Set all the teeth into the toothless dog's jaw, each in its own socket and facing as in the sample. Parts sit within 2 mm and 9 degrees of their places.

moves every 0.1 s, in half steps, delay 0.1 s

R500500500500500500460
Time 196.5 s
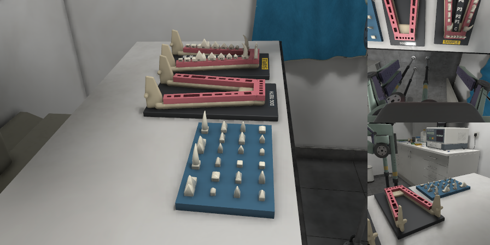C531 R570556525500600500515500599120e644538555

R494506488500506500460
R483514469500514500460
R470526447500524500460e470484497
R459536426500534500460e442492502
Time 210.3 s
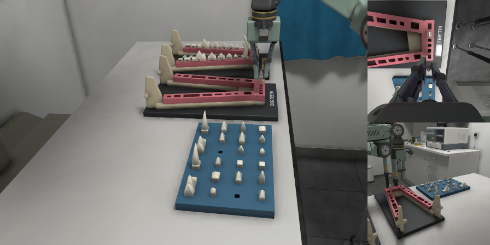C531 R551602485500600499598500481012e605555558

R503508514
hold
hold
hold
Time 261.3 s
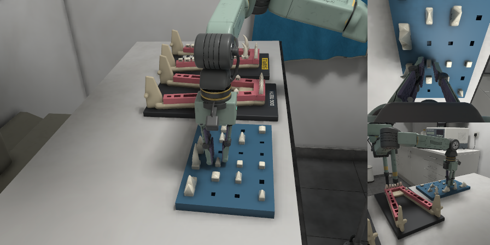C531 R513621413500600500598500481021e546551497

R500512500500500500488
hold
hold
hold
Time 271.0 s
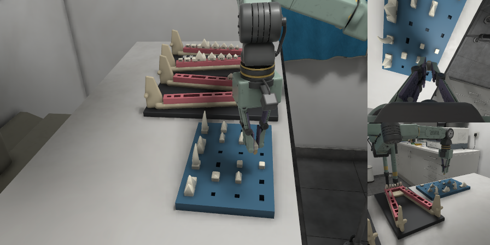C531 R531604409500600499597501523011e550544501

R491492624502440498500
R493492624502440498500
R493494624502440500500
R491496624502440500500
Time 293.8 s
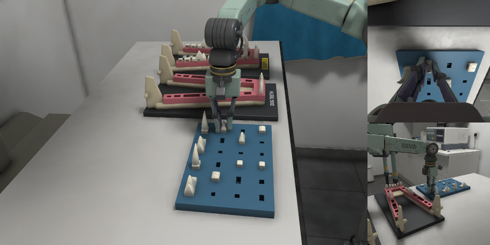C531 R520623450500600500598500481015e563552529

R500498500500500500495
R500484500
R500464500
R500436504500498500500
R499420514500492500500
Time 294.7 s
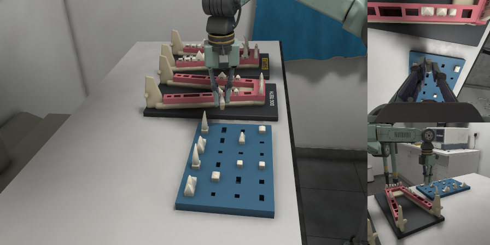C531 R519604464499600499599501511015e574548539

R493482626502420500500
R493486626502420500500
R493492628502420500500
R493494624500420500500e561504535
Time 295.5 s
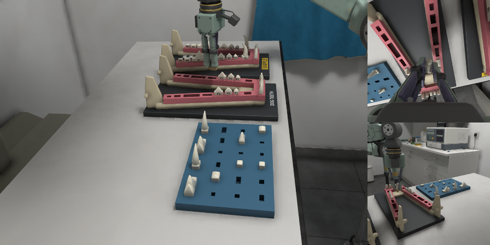C531 R517601512500600499541501591015e596556555

R499512518
R500504506
hold
hold
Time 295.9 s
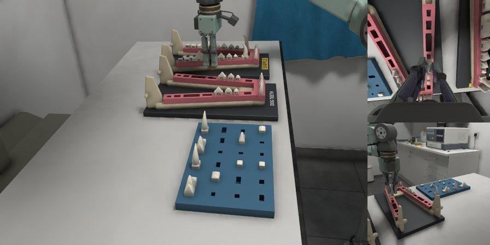C531 R517603516500600500533500594015e597557555

R500518498
R498536496500498500500
R498542498
R500536498
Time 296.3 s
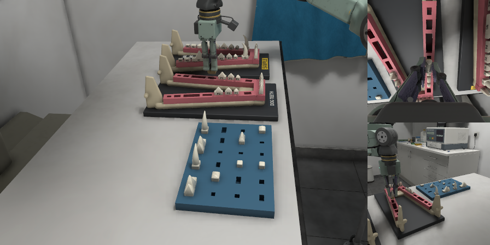C531 R516609515500600500532500595015e596560556

R502526500
R500518500
R500514502
R500512500
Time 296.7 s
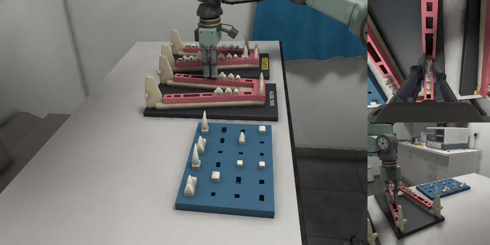C531 R517613516500600500532500595015e597562556

R500508500
hold
hold
R500500500500500500510
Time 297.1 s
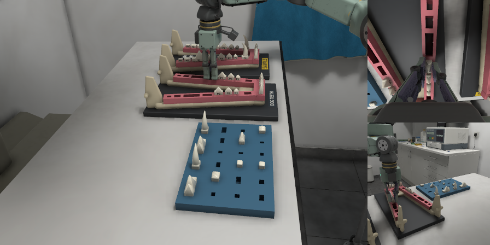C531 R517614516500600500532500595015e597562556

R500500500500500500509
hold
hold
R500496500
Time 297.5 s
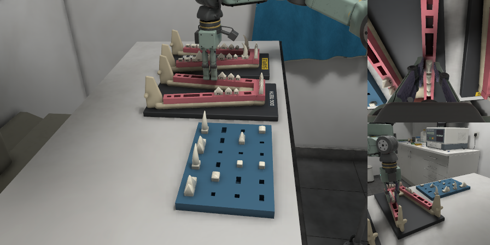C531 R517614516500600500532500595024e597562556

R500476500
R500452498500502500500
R502424490500506500500
R505412476500512500500
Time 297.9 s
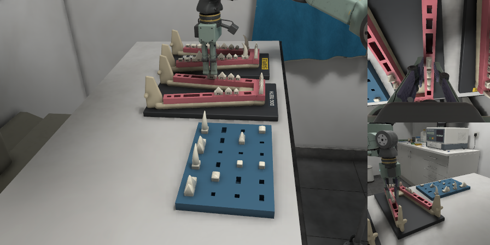C531 R517605515500600500534500594024e596558555

R511430434500532500500
R516460395500554500500
R521492373500564500500
R521508371500566500500
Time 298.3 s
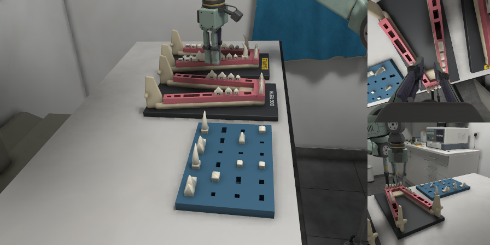C531 R520595496499600501562500579024e591548550

R523520369498568500500
R521526371498568500500
R523532371498568498500e434490449
R521534375498566500500e428504445
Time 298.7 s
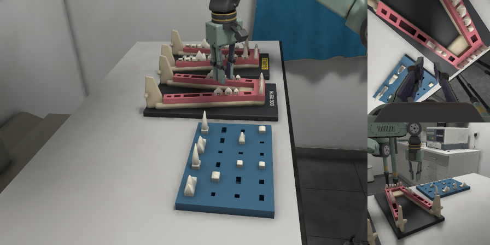C531 R524600470500600501591500541024e579543541

R521540375498566500500e428502439
R519542381498562500500e427518437
R518544393498556500500e431528437
R516544413498546500500
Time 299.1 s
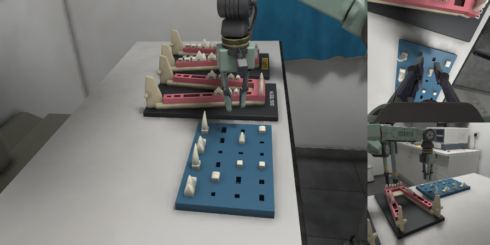C531 R528609445500600500600500498024e563546528

R510536440500532502500
R506530462500520502500
R503518482498510500500
hold
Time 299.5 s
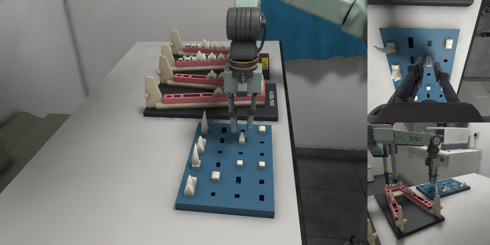C531 R530615435500600501598500481024e558547521

hold
hold
R500518500
R498534500
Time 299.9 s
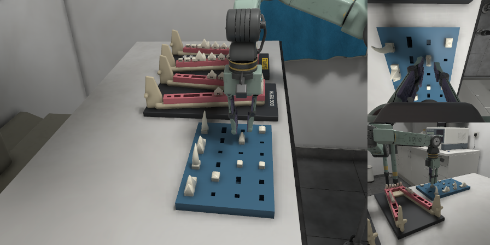C531 R530616436500600500598500481024e558548521

R500538500
R500530500
R500518500
R500510500500500500486
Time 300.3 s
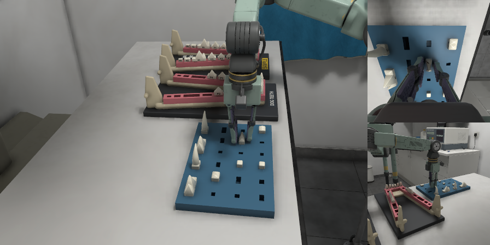C531 R530622436500600500598500481024e557550521

hold
hold
hold
hold
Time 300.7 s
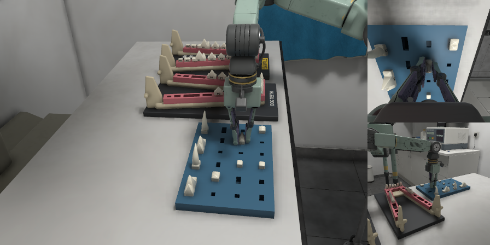C531 R530623435500600500598500481015e557551521

hold
R500498500500500500495
R500484500500500500504
R498466500
R498440506500496500500
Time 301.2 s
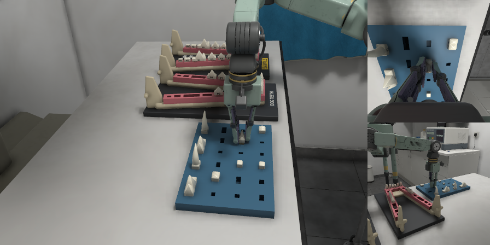C531 R530621435500600500598500481015e557550521

R495422514500486500500
R486422539500462500500
R475434563502440500500
R469450579500426500500
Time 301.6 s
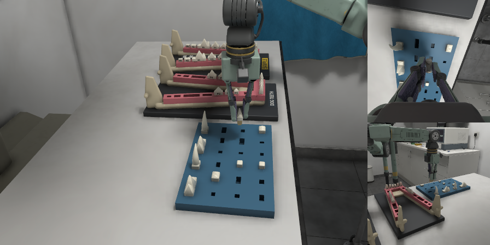C531 R527604443500600500600500506014e563545526

R471468579500424500500
R469480581502422500500
R469488579502422500500
R469492579502422500500
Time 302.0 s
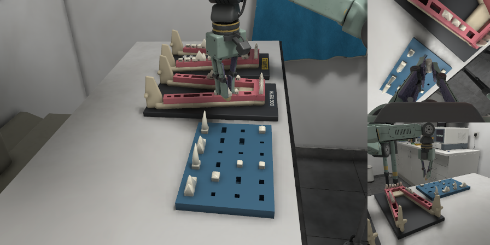C531 R521599460500600500582500558014e569551535

R471496579502422500500e529512531
R471500581502422500500e533500529
R471506579500424500500e531504527
R473510571500430500500e521520523
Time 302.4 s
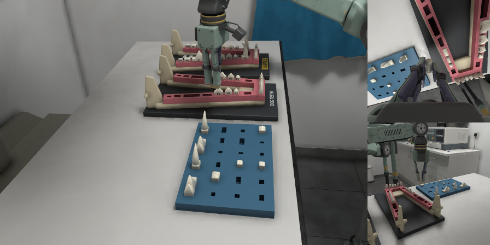C531 R515599476500600500539500592014e575553542

R478516557500442500500e517512517
R484518541502456502500e518492511
R491520526502472502500e514488507
R496514512500486500500
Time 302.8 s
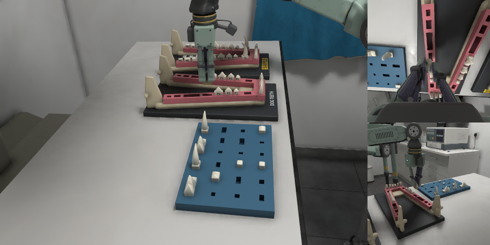C531 R511602485500600500509500600014e578554544

hold
R500500500500500500500
R500498500
R500502500
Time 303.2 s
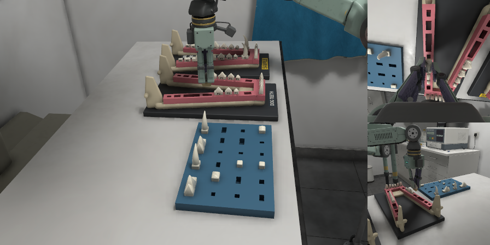C531 R511603486500600500505500600014e579554545

R500518498
R500534496
R500540498
R500536500
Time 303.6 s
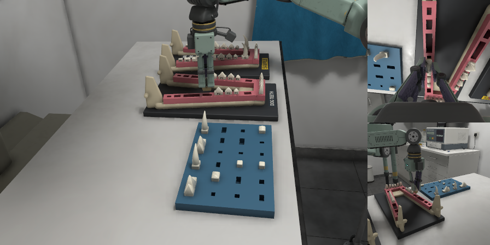C531 R511608486500600500505500600014e578557545

R502528500
R500520500
R500514502
R500512502
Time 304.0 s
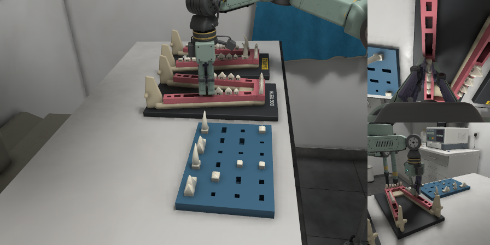C531 R511613486500600500506500600014e578559546

hold
R500502500
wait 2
R500502500500500500510
R500502500500500500509
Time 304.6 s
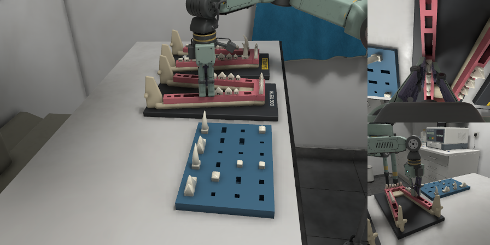C531 R511614486500600500506500600015e578559546

hold
hold
R500486500
R500464500
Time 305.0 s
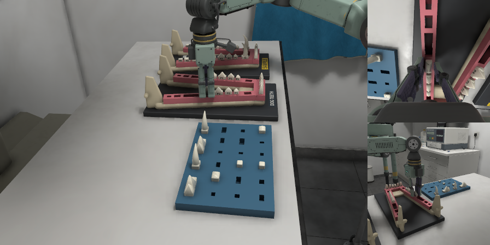C531 R511614486500600500506500600024e578559546

R500436496500502500500
R502414488500508500500
R508420460500526500500
R515448419500552500500
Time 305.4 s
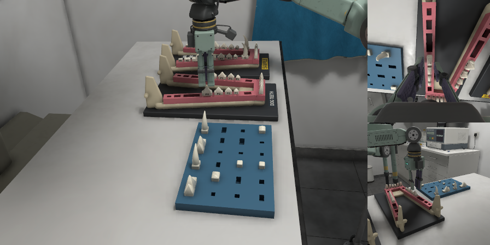C531 R511600484500600500510500600024e578551543

R521480389500570500500
R523504379500578500500
R523518383500578500500
R525526379498580500500e445496438
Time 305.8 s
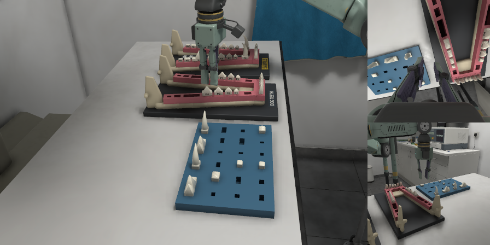C531 R515596465499600501550500587024e571545535

R523530383498580500500e443508436
R523538379498580500500
R523542381500578500500e443510422
R523546379500580500500e441524416
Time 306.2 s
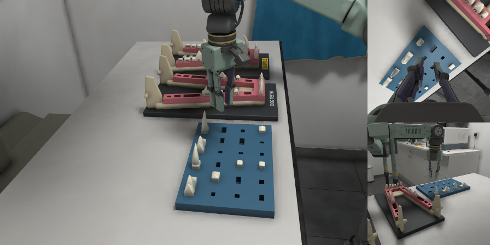C531 R520603437500600501592500539024e556544516

R520548393498572500500e453520420
R518546409498562502500e467510429
R515542431498548502500
R508536454498532500500
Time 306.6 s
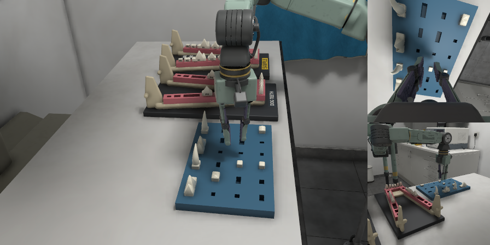C531 R524613415500600501600500492024e548547501

R503524476498518500500
R500512492
hold
hold
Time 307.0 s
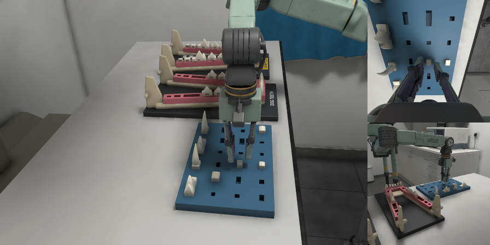C531 R525617411500600500598500481024e547548498

hold
R500512500
R500522500
R500526500
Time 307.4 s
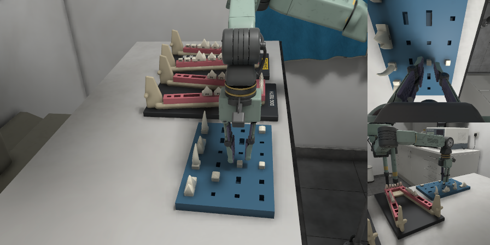C531 R525619411500600500598500481024e547549498

R500520500
R500514500
R500508500500500500485
hold
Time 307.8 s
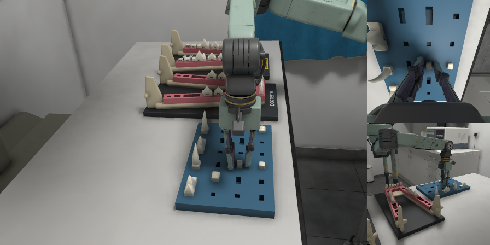C531 R525623411500600500598500481024e546551498

hold
hold
hold
hold
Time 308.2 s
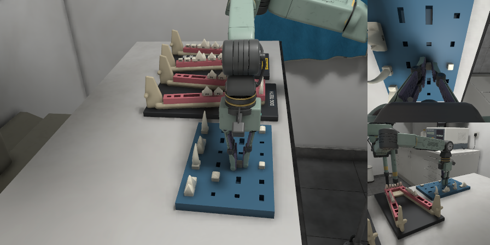C531 R525623411500600500598500481013e546551498

R500496500500500500496
R500484500
R500464502
R500440504500498500504
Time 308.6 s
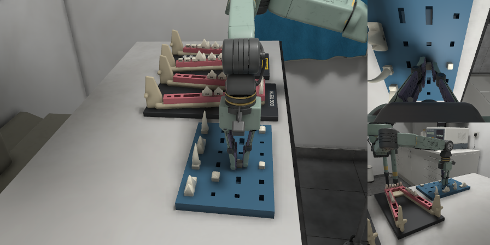C531 R525621411500600500598500481012e547549498

R495424514500494500500
R484434551500482500500
R470456595502466500500
R461474621500458498500
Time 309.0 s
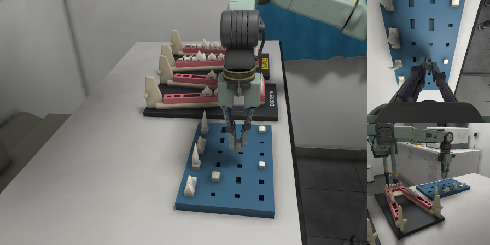C531 R523607418499600500599501490012e552544507

R461482621500456498500
R461486625502456500500
R461488623502456500500
R461490619502456500500
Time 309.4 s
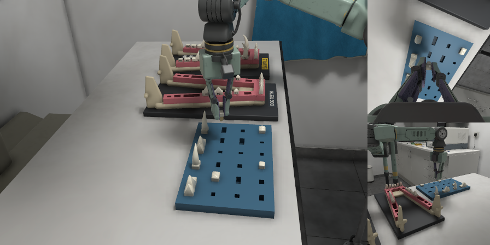C531 R515604444500600500598500521012e560548524

R461492621502456500500
R461494623500456500500
R461494623500456500500
R461498625502454500500
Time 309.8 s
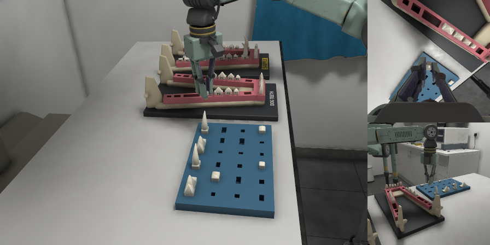C531 R507602469500600499586500550012e569552536

R461498623502454502500
R463500621502456500500
R461502621500456500500
R461506621500454500500
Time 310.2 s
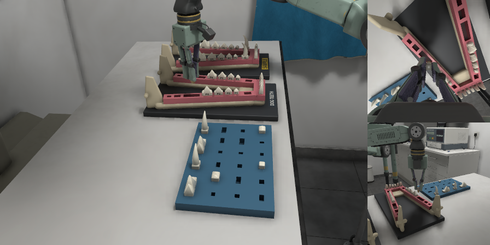C531 R499601495501600500566500575012e575556542

R461510621502456502500
R466514605502462502500
R470518591502466502500
R480522559502476502500
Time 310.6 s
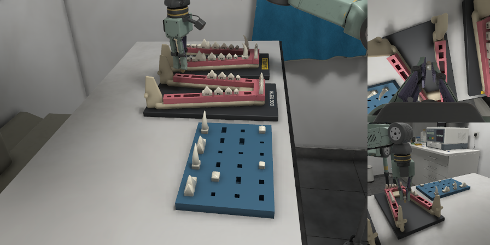C531 R492604518500600499542501591012e577559545

R489524536502486500500
R495514514502494500500
hold
hold
